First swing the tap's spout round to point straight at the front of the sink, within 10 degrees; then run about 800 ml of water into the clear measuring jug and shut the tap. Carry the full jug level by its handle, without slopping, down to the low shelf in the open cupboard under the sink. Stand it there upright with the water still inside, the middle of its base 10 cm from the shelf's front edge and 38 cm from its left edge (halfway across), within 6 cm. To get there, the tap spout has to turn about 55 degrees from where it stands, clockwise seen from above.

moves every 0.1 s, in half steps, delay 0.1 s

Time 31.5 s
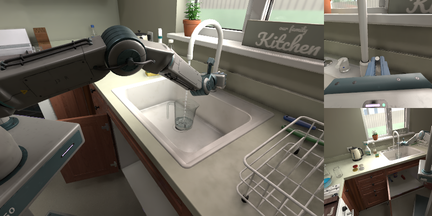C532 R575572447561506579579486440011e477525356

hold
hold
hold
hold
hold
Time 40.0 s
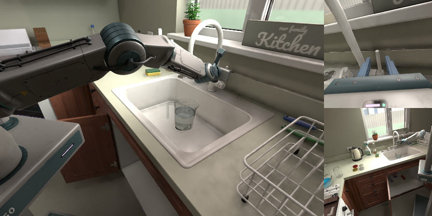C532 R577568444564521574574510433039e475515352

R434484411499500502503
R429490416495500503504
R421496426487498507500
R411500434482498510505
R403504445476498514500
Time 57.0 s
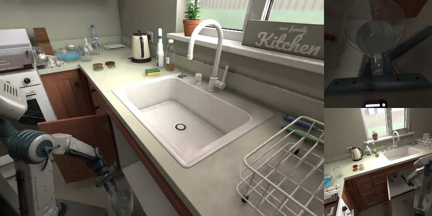C532 R440713378545580461434500425022e397598349

hold
hold
R502502501
R505510505497498497500
R511524510497496497500
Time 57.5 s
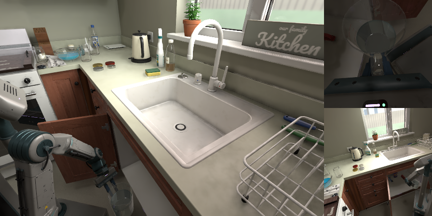C532 R440714378545580461434500425022e397598351

R514538515497494497500
R521556522497492497500e506528568
R527568527497490497500e506538581
R535576535497486497500e511550592
R541580544495484497500e514558595
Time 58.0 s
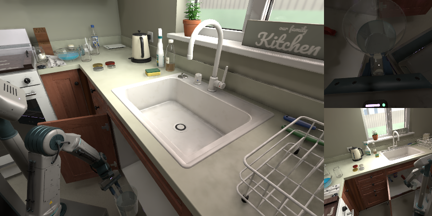C532 R445729384548581465440500420022e400606368

R551574552497484497500e517564591
R561564560497484495500e520564577
R569550566497482495500e525560564
R572540572497482497500e528554551
R574528573499484496500e532548540
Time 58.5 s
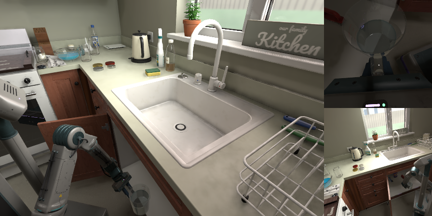C532 R460747399553580472454499411022e407622386

R572524572499484496500e532546534
R564522561499486494500e528544531
R551524550499488494500e521542528
R537530537497492497500e515542527
R527534529499494496500e509542529
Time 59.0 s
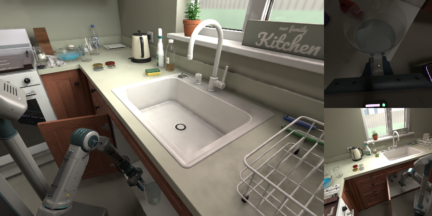C532 R476756414556580479466499406022e416633394

R521536518e502542528
R513536513499498494500e498540527
R506528507e494530520
R503514505e491520514
R502502501e490510509
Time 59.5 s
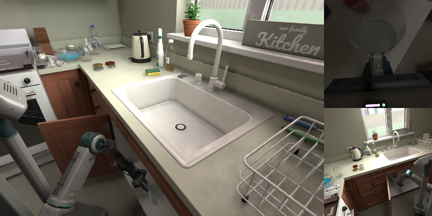C532 R480766418556580480468499405022e418642399

Re491502504
Re491500504
R500494500
hold
R500500500501498496500e489504505
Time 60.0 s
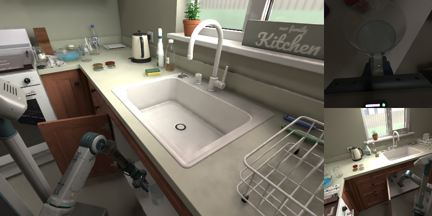C532 R480767418556580480468499405022e418643399

R500504500e489508507
R500506500e490512509
R500504500497502495500e492512510
R500506500e490512511
R500506500e490512511
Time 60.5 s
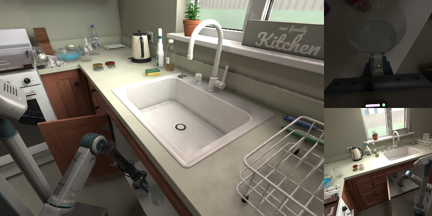C532 R480769418557580481468500405022e418644400

R500494500
hold
hold
hold
hold
